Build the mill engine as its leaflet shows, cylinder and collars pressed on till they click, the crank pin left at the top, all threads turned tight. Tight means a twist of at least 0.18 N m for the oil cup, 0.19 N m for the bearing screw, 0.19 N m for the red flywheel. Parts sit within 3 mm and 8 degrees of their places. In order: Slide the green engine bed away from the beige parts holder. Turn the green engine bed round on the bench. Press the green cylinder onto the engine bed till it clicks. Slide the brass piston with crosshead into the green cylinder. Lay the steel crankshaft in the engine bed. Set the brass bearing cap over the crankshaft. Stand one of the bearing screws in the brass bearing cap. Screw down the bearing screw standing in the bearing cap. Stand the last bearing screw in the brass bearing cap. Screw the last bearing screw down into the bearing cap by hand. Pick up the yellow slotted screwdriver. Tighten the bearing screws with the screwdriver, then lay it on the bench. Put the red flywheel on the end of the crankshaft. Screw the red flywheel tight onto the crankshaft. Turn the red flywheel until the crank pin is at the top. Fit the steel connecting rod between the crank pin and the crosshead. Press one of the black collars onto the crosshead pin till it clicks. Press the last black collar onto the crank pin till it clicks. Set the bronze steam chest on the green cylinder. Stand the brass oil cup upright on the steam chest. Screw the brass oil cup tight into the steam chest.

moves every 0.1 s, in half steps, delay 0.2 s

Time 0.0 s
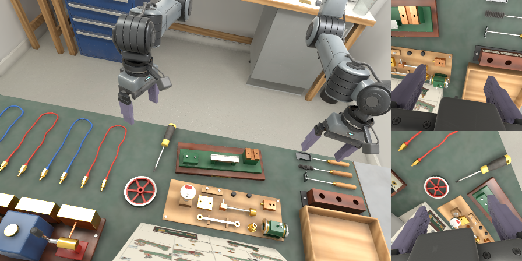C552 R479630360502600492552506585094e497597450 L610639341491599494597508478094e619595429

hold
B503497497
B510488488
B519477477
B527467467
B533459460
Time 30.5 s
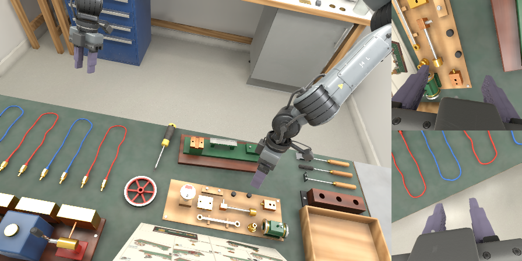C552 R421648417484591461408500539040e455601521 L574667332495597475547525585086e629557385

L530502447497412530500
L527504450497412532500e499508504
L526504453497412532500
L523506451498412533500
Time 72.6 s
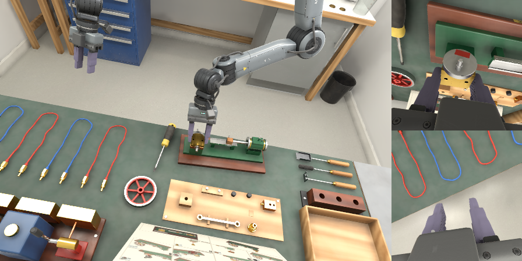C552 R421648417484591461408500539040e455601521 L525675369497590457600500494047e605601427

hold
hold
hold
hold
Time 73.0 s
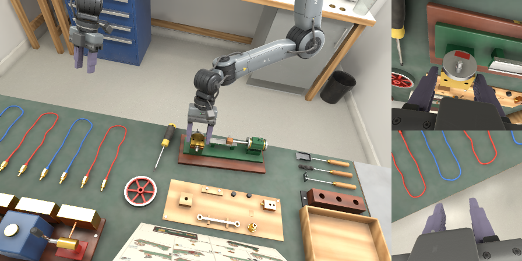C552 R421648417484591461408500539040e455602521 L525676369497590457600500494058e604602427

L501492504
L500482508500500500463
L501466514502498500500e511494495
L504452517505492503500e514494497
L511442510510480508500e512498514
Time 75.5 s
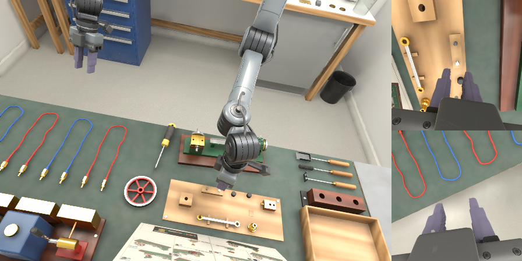C552 R421648417484591461408500539040e455601521 L544675329500600500541500591021e562603414

L502552501
L500550500
L500540500
L500524500
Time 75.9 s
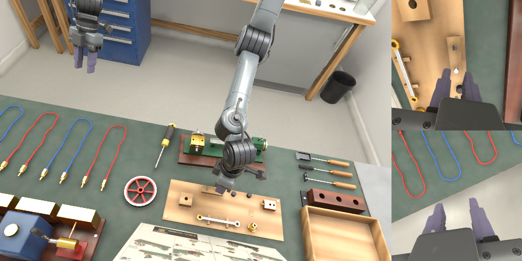C552 R421648417484591461408500539040e455601521 L545685330500600500540500592021e558602414

L502512500
L502504500
hold
L500500500500500500479
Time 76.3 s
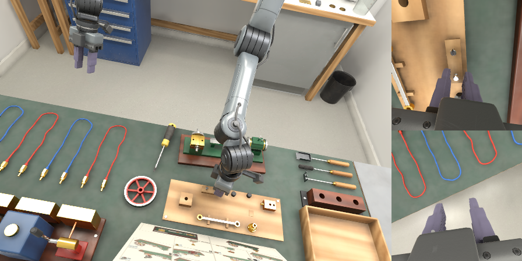C552 R421648417484591461408500539040e455601521 L545690330500600500540500592021e557602412

hold
hold
hold
hold
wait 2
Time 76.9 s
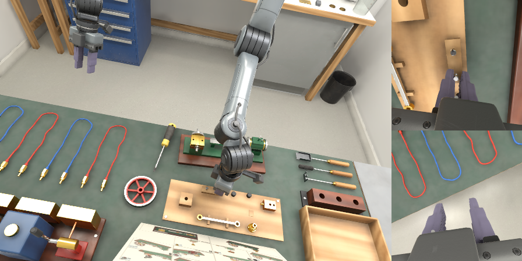C552 R421648417484591461408500539040e455601521 L545690330500600500540500592008e557602412

hold
L500494500
L500484500
L499470502500496500500
L498458509500492500500
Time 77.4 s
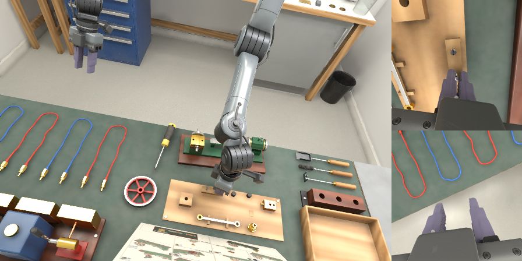C552 R421648417484591461408500539040e455601521 L545689330500600500540500592008e557602412

L493450522500484500500
L487444538502476500500
L476448555502472500500
L471452569502470500500
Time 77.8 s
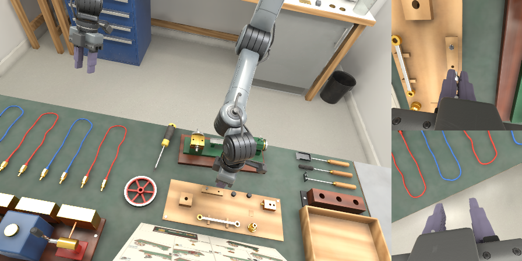C552 R421648417484591461408500539040e455601521 L544679333500600499531501595008e559604417

L469460577502468500500
L470468579500466500500
L466476582500466500500e543506525
L467484584502466501500e543504516
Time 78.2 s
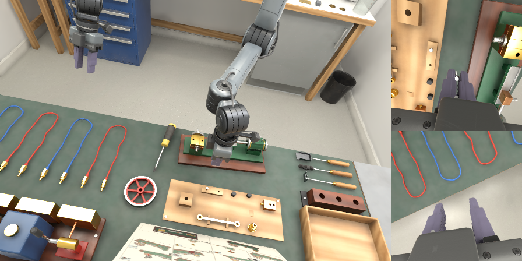C552 R421648417484591461408500539040e455601521 L537669348500600499509501600008e567607426

L469498575502464501500
L476510563502466500500
L484516543502474500500
L491516523502484500500
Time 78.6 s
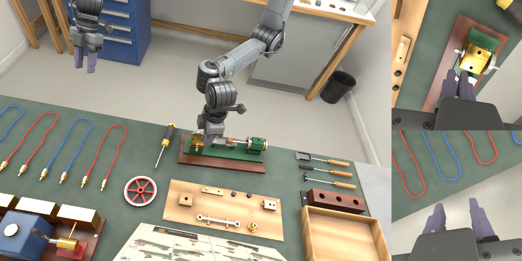C552 R421648417484591461408500539040e455602521 L530666365500600500482500598008e575608432

L497510511500492500500
hold
L500500500
hold
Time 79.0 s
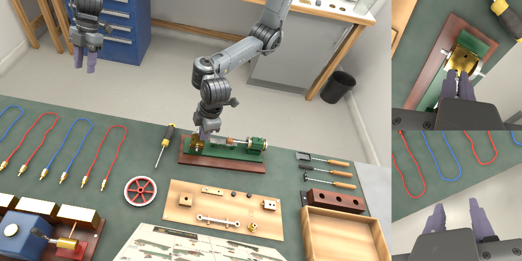C552 R421648417484591461408500539040e455602521 L529669370500600500471500596008e574608435

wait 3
L500502500
L500502500502500501500
L500502500
hold
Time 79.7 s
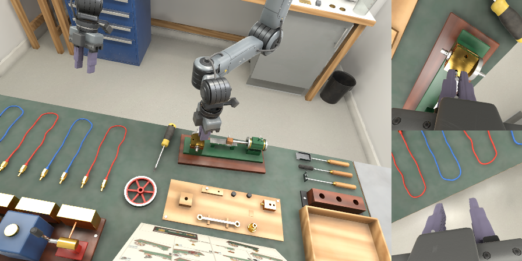C552 R421648417484591461408500539040e455602521 L529669370500600500472500596008e574608436

hold
hold
L500502500
L500506500
L500510500
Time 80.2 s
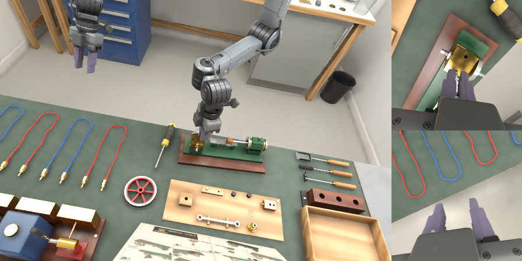C552 R421648417484591461408500539040e455602521 L529669370499600501472499596008e573608436

L502512500498500500500
L502510500
L500510502
L498510500
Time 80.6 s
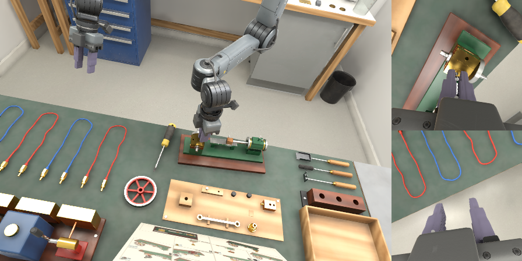C552 R421648417484591461408500539040e455602521 L529672370499600500472499596008e571608438

L500508500
hold
hold
L500500502500500500510
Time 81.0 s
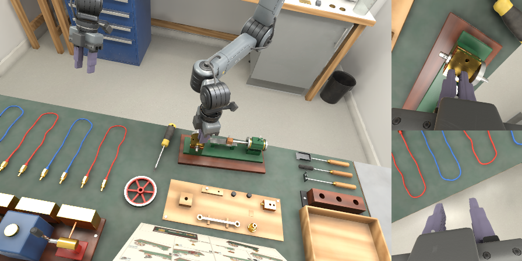C552 R421648417484591461408500539040e455602521 L529673370499600500472499596008e568608440

L500500502500500500507
hold
hold
hold
hold
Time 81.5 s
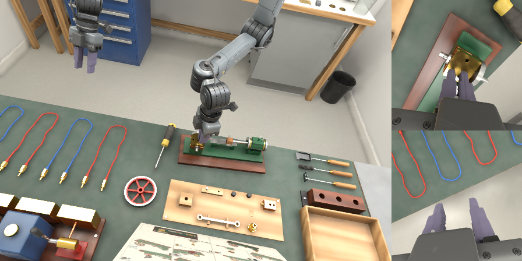C552 R421648417484591461408500539040e455602521 L529673370499600500472500596008e568608440

L500500498
L500500498500500498500
L500500500500492498500
L500500502500454498500
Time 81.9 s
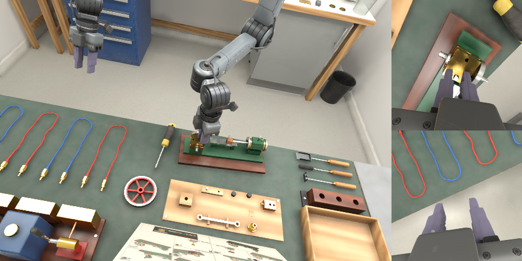C552 R421648417484591461408500539040e455602521 L529673370499600500472500596015e568608440

L500500502500412500500e495498495
L498500500500392500500e500500500
L498502500500390500500e498500500
L498500500500388500500e498500500
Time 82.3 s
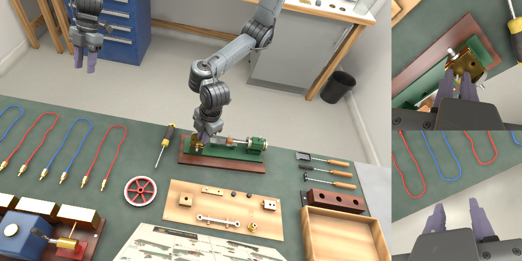C552 R421648417484591461408500539040e455602521 L529673370500600500433500574015e568608439

L500498500500388500500e498500500
L500500500500388500500e499500502
L500500500500388500500e499500502
L500500500500390500500e499500502
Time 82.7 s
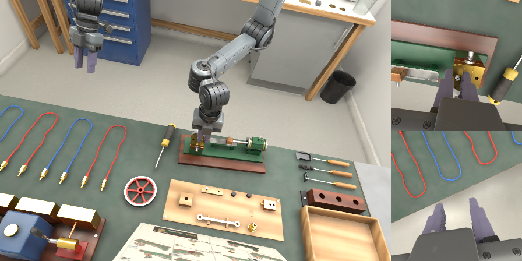C552 R421648417484591461408500539040e455601521 L529673370500600500400500498015e568608439

L500500498500388500500e499502502
L500500500500388500500e500502502
L502498500500390500500e500500502
L498500500498390500500e497500503
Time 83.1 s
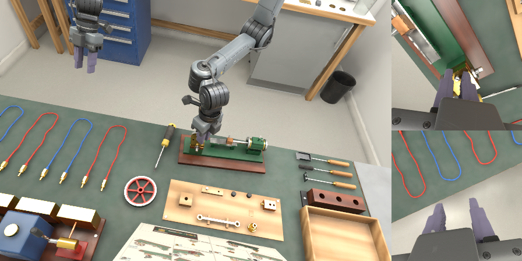C552 R421648417484591461408500539040e455601521 L529673370500600501435500424015e567608439

L500500500498388500485e499500502
L500500500500388500500e498500500
L500500500500396500500
L500500500500436500500
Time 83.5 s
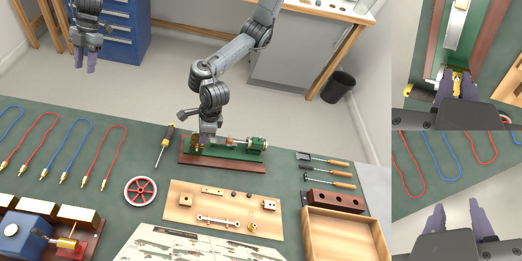C552 R421648417484591461408500539040e455602521 L529673370500600500514500401015e567608439

L498500500500478500500
hold
L498500500500508500500
L498500500500548500500
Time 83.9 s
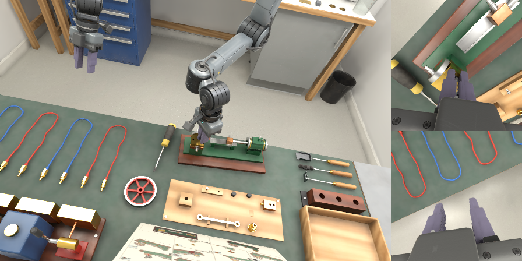C552 R421648417484591461408500539040e455601521 L529673370500600500551500414008e564608439

L498500500500592500500
L498500500500610500500
L499500502500614500500
L499500502500614500500
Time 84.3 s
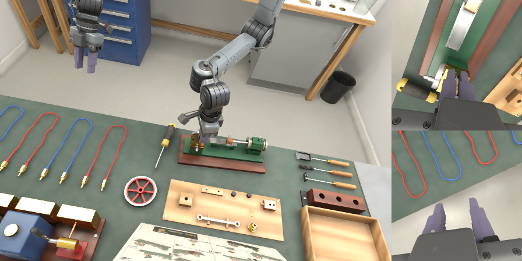C552 R422648417484591461408500539040e455601521 L529673370500600500507500400008e568608440

L499500502500614500500
L499500504502614500500
L499500504502614500500
L499500504500616500500
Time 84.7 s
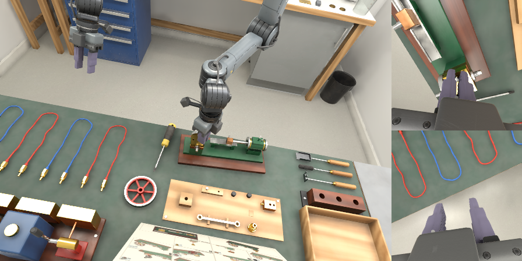C552 R421648417484591461408500539040e455601521 L529673369500600500429500430008e573608443

L501500504500614500500
L501500504502614500500
L501500504501614498500
L501500504501614498500
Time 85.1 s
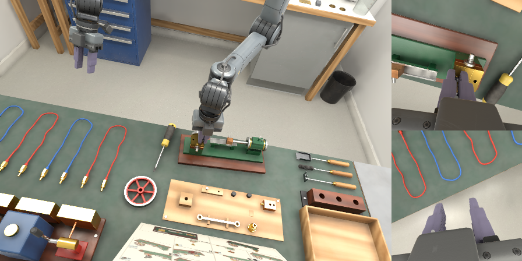C552 R421648417484591461408500539040e455601521 L528673369500600499400500509008e576608445

L503500503502614500500
L503500503500614500500
L503500503500614500500
L503500503501614498500
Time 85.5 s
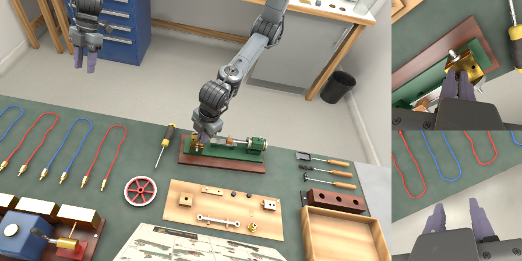C552 R421648417484591461408500539040e455601521 L528673369500600500434500575008e577608445

L503502503500614498500
L502502501500614500500
L502502501500614498500
L502502501500614498500
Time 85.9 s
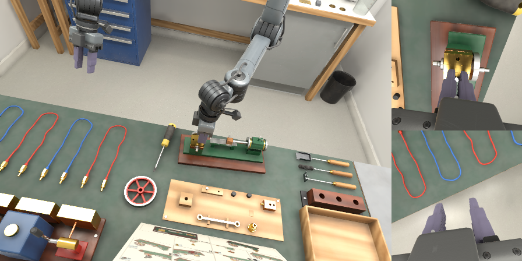C552 R421648417484591461408500539040e455601521 L528673370499600499525501597008e577608443

L502502501502614500500
L502502501500614500500
L502502500500606500500
L502502500500564498500
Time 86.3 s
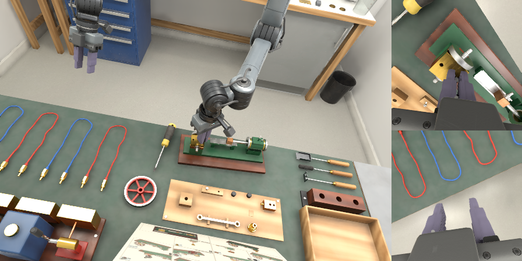C552 R421648417484591461408500539040e455601521 L528673370500600500590500543008e576608439

L502502500500520498500
hold
L502502500500500500500
hold
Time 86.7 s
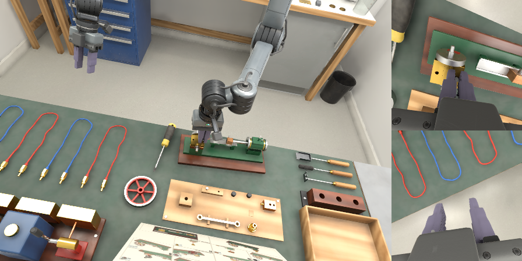C552 R421648417484591461408500539040e455601521 L528674370500600500600500504008e577608434

L502502500500498500510
L502502500500496500508
hold
L502502500500498500500
L500500500
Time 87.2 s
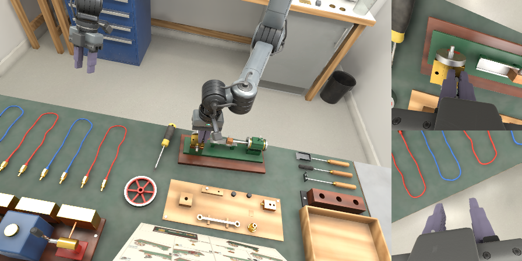C552 R421648417484591461408500539040e455601521 L528674370500600500600500503008e577608434

hold
hold
hold
L500500500500492500500
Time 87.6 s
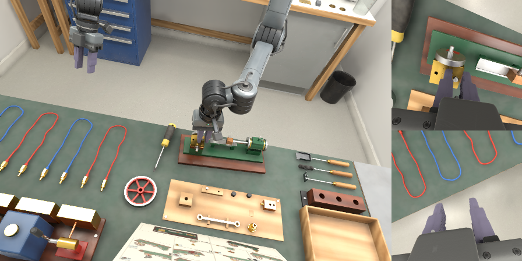C552 R421648417484591461408500539040e455601521 L529674370500600500600500504016e577608434

L500500500500452500500
L500500500500410500500
L500500500500392500500
L500500500500390500500
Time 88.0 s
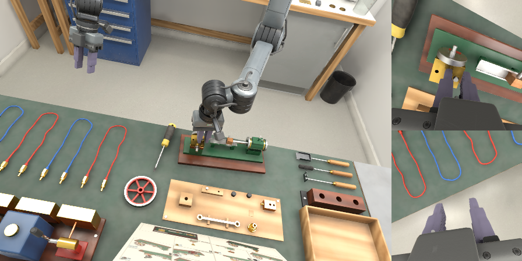C552 R421648417484591461408500539040e455601521 L529674370500600500598500519016e577608436

L500500500500388500500
L500500500500388500500
L495502503500390500500
L500500500498390499500
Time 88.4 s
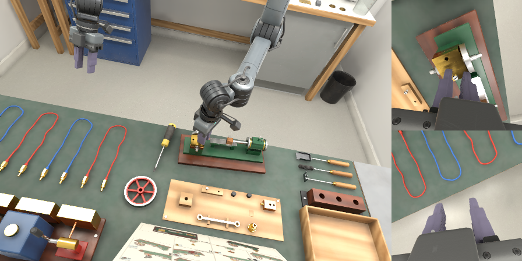C552 R422648417484591461408500539040e455601521 L529673369500600500551500586016e576608441

L501500498498390499500
L502500500500388500500
L500500500500388502500
L498500500500390500500
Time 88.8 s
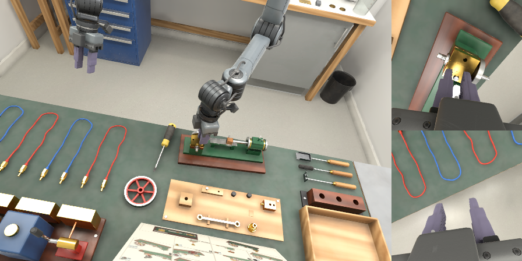C552 R421648417484591461408500539040e455601521 L529674370501600500469500595016e578608444

L496500501500390500500
L500500498500390500500
L500500500500390500500
L500500500500388498500
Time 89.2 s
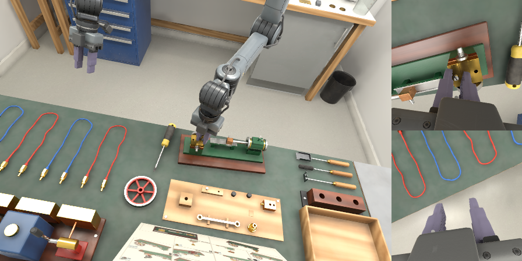C552 R421648417484591461408500539040e455601521 L529674370500600501408500540016e577608445

L502500500500388498500
L502500500500390500500
L498500500500390500500
L498500499500388500500
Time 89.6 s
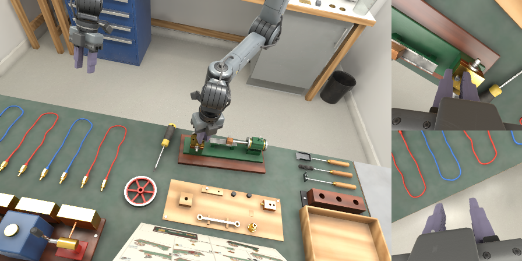C552 R421648417484591461408500539040e455601521 L529674370500600500410500457016e575608444

L498500499500388500500
L495502503500388500500
L500500500500390498500
L502500500500390498484
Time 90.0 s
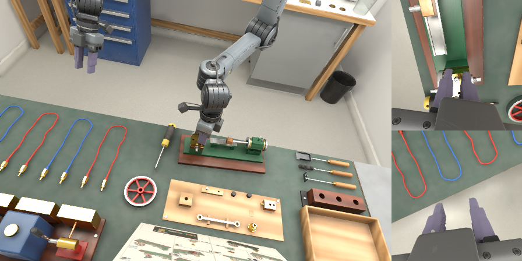C552 R421648417484591461408500539040e455601521 L529674370499600500473500404016e571608442

L500500500500390500500e486500495
L500500500500398500500e502500500
L502502501500436500500
hold
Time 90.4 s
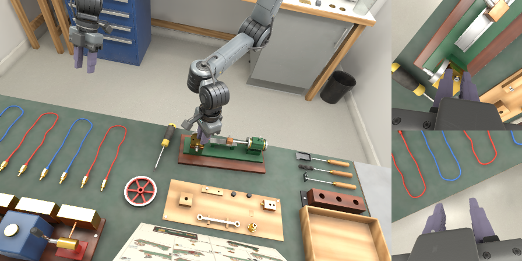C552 R421648417484591461408500539040e455602521 L528674370499600500554500416016e566608440

L500500500
L500500500500508500500
L500500500500548500500
L500500500500592500500
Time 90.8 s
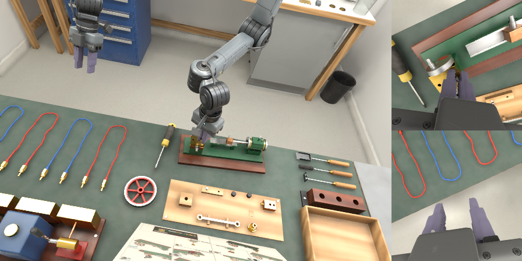C552 R421648417484591461408500539040e455601521 L529674370500600500576500435008e566608440

L500500500500610500500
L498500500500614500500
L498500500500616500500
L499500502500614500500
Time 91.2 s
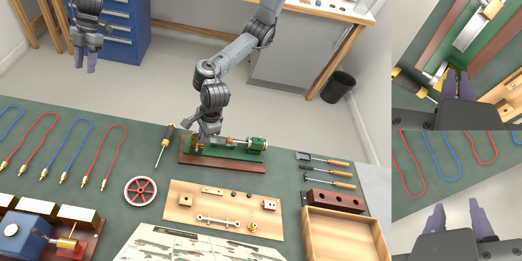C552 R421648417484591461408500539040e455601521 L529674370499600500529500404008e570608442

L499500502500614500500
L499500502500614500500
L499500504500614500500
L499500504500614500500
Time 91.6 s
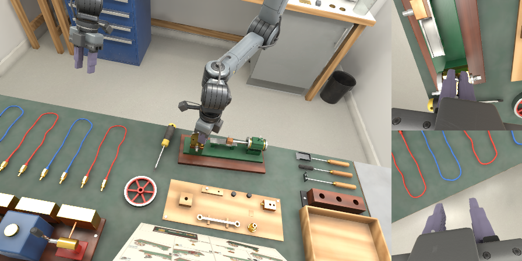C552 R421648417484591461408500539040e455601521 L529674369500600500445500416008e575608444

L499500504502614500500
L501500504501614498500
L501500506501612498500
L501500506502612500500
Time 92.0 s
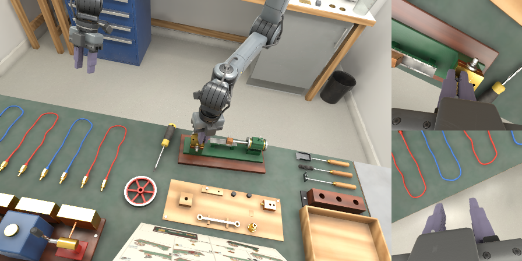C552 R421648417484591461408500539040e455601521 L528674369500600500401500488008e577608445

L501500506502614500500
L503500505501614498500
L503500503501614498500
L503500503502614500500
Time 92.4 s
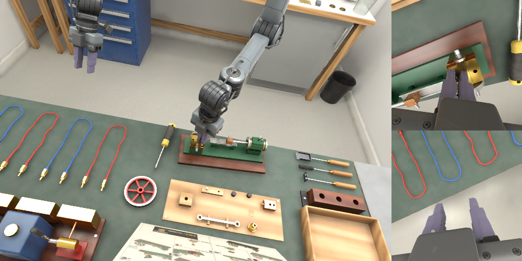C552 R421648417484591461408500539040e455601521 L528674369500600500426500568008e577608445

L505500503500612500500
L505500503500612498500
L504500501500614498500
L504500501500614498500
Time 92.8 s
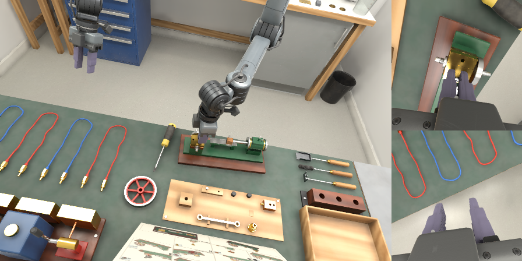C552 R421648417484591461408500539040e455601521 L528674370499600500503500600008e577608442

L504498501500612498500
L504498501500614498500
L504498499500614498500e498498476
L502498500500614498500e496500493
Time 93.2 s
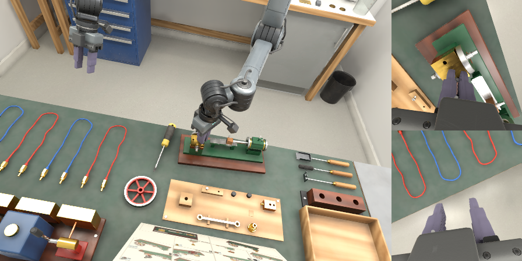C552 R421648417484591461408500539040e455601521 L528674370499600500578501562008e577608436

L502498500500614500500e496500501
L502498500500614500500e496500501
L500498500500612500500e497500503
L500498500500612500500e496500501
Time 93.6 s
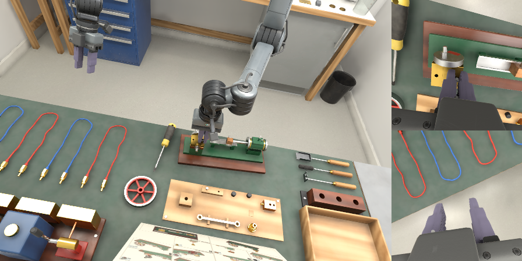C552 R421648417484591461408500539040e455602521 L529674370500600500598500480008e577608433

L500498500500614500500e498500490
L500498500500606500500e498500484
L498498500500566500500
hold
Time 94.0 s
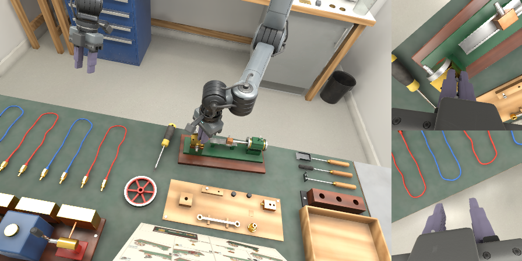C552 R421648417484591461408500539040e455601521 L529674370500600500549500413008e577608432

L499498502500504500500
L499498502500500500500
L500500500
hold
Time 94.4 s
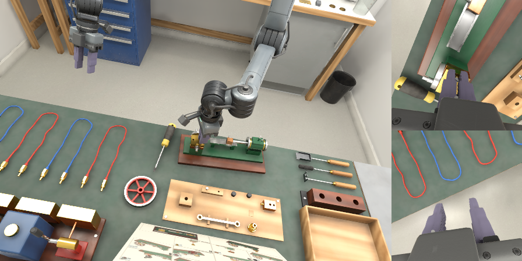C552 R421648417484591461408500539040e455602521 L529674370500600500521500402008e578608430

hold
hold
L500500500500500500510
L500500500500500500507
